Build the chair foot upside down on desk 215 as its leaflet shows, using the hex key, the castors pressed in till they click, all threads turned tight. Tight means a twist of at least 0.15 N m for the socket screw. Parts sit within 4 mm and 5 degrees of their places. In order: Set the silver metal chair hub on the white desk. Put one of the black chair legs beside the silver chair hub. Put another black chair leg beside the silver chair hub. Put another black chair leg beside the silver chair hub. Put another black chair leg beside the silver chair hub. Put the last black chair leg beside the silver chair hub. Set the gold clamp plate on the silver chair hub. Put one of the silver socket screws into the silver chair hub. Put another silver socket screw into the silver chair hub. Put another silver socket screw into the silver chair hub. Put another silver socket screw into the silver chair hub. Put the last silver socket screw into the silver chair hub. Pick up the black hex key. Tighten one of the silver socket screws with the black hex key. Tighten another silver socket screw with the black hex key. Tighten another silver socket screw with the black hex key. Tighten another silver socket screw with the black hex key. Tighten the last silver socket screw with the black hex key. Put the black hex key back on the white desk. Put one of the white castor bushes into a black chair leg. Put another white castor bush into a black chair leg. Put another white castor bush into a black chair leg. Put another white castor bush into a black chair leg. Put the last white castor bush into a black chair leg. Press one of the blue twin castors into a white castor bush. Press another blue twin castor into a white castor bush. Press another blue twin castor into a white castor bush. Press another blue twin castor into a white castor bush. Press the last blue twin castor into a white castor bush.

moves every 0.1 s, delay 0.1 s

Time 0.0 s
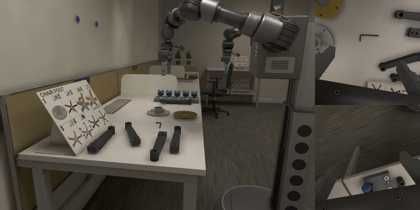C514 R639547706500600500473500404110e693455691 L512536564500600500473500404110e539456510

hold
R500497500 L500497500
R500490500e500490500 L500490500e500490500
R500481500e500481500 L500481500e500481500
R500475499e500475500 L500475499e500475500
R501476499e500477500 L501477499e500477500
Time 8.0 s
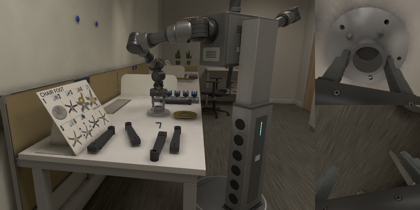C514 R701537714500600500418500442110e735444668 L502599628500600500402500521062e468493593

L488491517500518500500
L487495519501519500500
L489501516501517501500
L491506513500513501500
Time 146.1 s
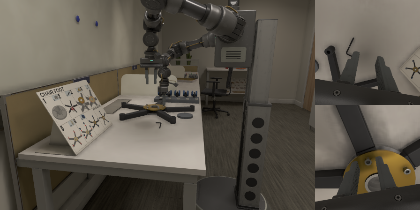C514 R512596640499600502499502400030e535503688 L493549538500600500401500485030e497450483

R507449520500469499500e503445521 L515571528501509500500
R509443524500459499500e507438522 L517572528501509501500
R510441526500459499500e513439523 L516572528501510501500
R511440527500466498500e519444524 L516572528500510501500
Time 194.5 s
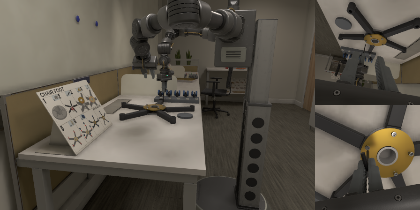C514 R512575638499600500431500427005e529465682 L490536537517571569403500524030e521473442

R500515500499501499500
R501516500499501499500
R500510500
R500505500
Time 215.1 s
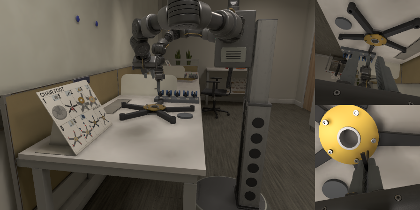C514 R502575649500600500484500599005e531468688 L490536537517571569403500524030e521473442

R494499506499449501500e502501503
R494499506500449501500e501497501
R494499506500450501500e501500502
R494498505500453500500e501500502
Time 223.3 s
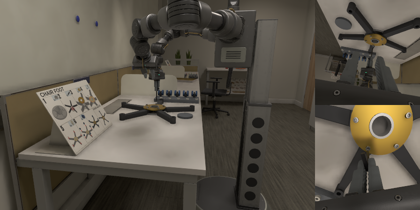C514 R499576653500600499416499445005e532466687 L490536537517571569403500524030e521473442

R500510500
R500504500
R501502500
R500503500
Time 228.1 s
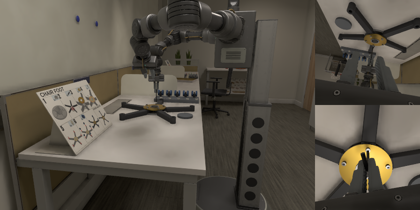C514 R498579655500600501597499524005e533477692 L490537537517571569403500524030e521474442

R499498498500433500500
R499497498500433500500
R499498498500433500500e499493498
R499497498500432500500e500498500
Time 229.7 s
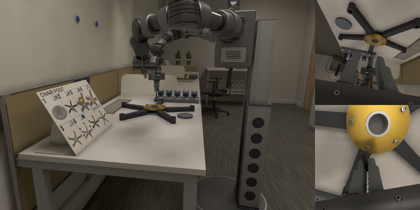C514 R499575653500600499412499452005e532469689 L490537537517571569403500524030e521473442

R500500500
hold
hold
R501508500500501500500
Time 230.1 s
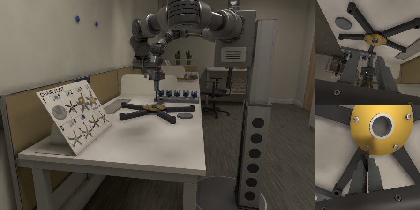C514 R499575653500600499418500443005e532468689 L490537537517571569403500524030e521473442

R501515499500502500500
R501516499
R499509500
R500504500
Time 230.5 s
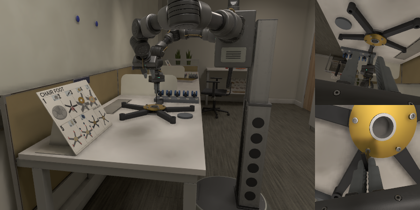C514 R499580652500600499417500444005e531471688 L490537537517571569403500524030e521473442

R500503500
R501504500
R500505500
hold
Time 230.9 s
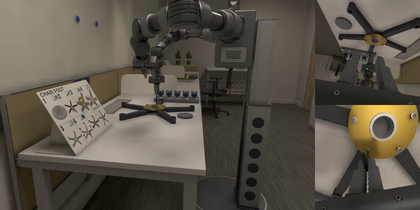C514 R499582652500600499417500444005e531472688 L490536537517571569403500524030e521473442

hold
R500501500
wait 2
R500501500500513500500
R499501500500527500500
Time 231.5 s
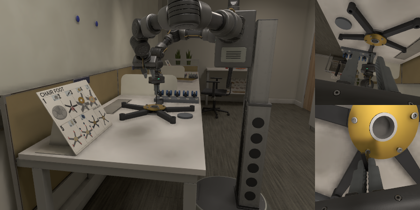C514 R499582652500600499417500444005e531473688 L490536537517571569403500524030e521473442

R498501499500545500500
R498501500500557500500
R498501500500565501500
R498501501499568501500
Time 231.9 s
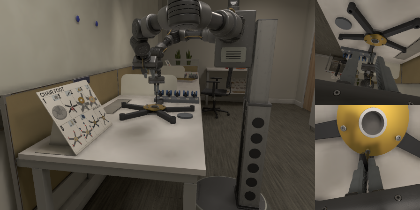C514 R498582652500600500400500490005e532476689 L490537537517571569403500524030e521473442

R498501501499569501500
R498501502499569500500e503512505
R498501502500568500500
R498501502500568500500
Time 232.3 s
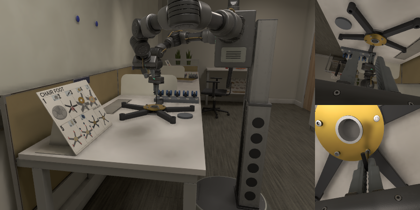C514 R498582653500600500429500570005e533482692 L490536537517571569403500524030e521473442

R499501502500568501500
R500501503500568501500
R500501503500568501500
R500501502500568500500e501506501
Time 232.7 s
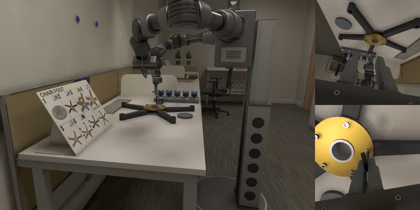C514 R497582653499600500509500600005e535487693 L490537537517571569403500524030e521473442

R501501502500568500500e500502500
R501501502500568500500e500501500
R502501501500568501500e501501501
R502501501500568500500e500500500
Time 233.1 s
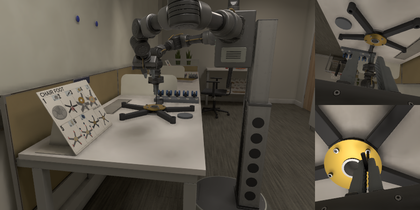C514 R498582654500600501583500556005e535488694 L490536537517571569403500524030e521473442

R502501501500567500500e500499500
R502501500500567500500e500503500
R502501499500568500500e500499500
R502501499500568500500e500502500
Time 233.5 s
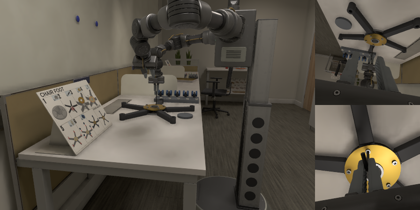C514 R499582654500600501596500472005e536488694 L490536537517571569403500524030e521473442

R502501499500568500500e500499500
R501501498500566500500e500500500
R501501498500558500500
R501501498500547500500
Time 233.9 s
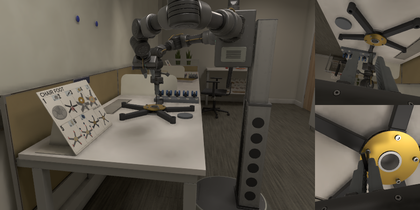C514 R499582654501600500540500409005e536488694 L490537537517571569403500524030e521473442

R500497499500528500500e502501502
R500493500499510500500e498490500
R500492501500490500500e497482499
R500494501500475501500e496485498
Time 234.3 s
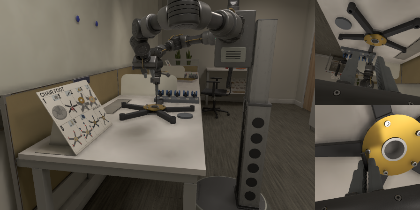C514 R499581653501600500499500400005e536488694 L490537537517571569403500524030e521473442

R500497501500456500500e497487497
R499498501500443500500
R499498502500435500500
R499498502500433500500
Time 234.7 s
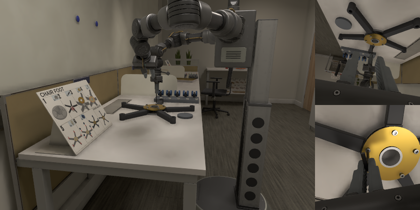C514 R499580654501600500546500411005e535483694 L490536537517571569403500524030e521473442

R498497502500432500500
R498498501500433500500
R498498500500432500500
R498498500500433500500e496484493
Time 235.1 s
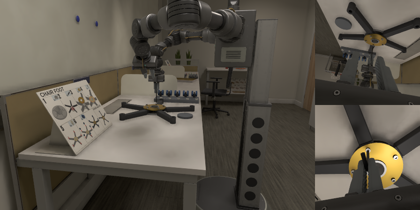C514 R498579654500600501598500479005e534479692 L490537537517571569403500524030e521473442

R498498499500433500500
R498497499500432500500
R498497498500433500500
R498497498500433500500e499493498
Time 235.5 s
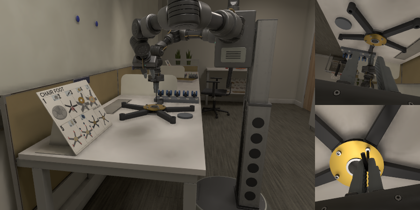C514 R498578654500600501579500561005e532473690 L490537537517571569403500524030e521473442

R499498498500433500500e499498498
R500498498500433500500e500500500
R501498498500432500500
R501498498500433500500e501498502
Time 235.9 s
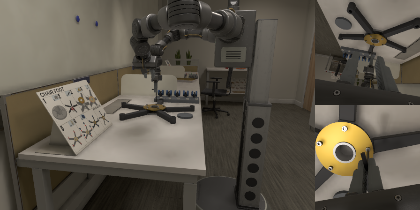C514 R497578653500600500503500600005e532471689 L490536537517571569403500524030e521473442

R501498498500433500500
R502498498500432500500e501501502
R502498499500433500500
R503498499500434500500e502500503
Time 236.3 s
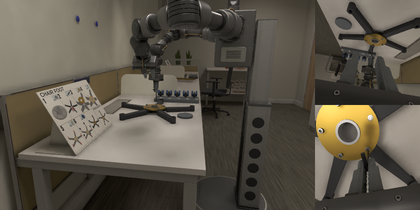C514 R498577652499600500425500566005e532470688 L490536537517571569403500524030e521473442

R502498500500433500500
R502497500500434500500e501496501
R501497501500442499500
R502499500500454499500
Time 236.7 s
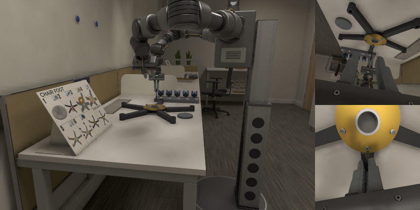C514 R498576652500600499401499485005e532469689 L490536537517571569403500524030e521473442

R502500501500472500500
R501499500
hold
hold
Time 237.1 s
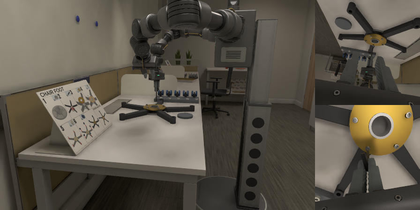C514 R499576652500600499416500445005e532467688 L490537537517571569403500524030e521473442

R500508500
R500515500
R500516500
R500510500
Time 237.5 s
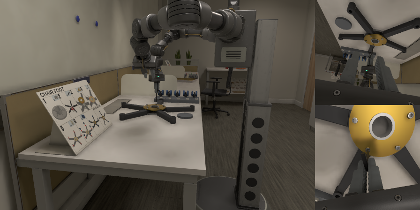C514 R499579652500600499416500445005e531469688 L490536537517571569403500524030e521473442

R500504500
R500503500
R500503500
R500505500
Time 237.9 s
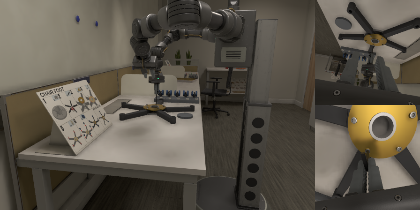C514 R499581652500600499416500445005e531471687 L490536537517571569403500524030e521473442

R500505500
hold
hold
R500501500500512500500
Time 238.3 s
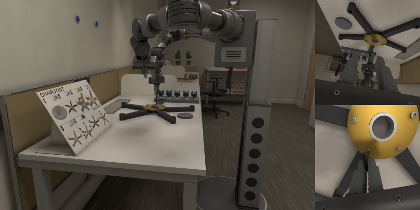C514 R499582652500600499416500445005e531472687 L490536537517571569403500524030e521473442

R499501500500526500500
R498501500500543500500
R498501500499555500500
R498501500500563500500
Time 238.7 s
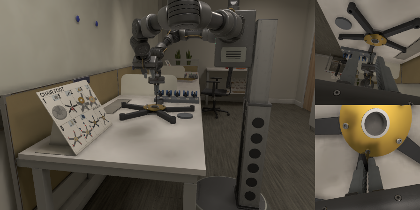C514 R498582652500600500402500480005e531474688 L490537537517571569403500524030e521473442

R498501501500564501500
R498501501500565501500
R498501502499565501500
R498501502499565500500e503512505
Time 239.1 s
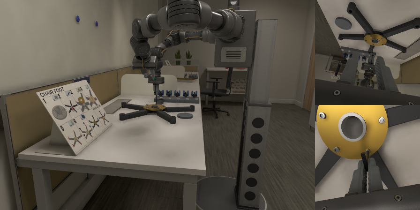C514 R498582652500600500419500559005e533479690 L490536537517571569403500524030e521473442

R498501502500565500500
R499501502500565500500
R499501502500565501500
R500501503500565501500
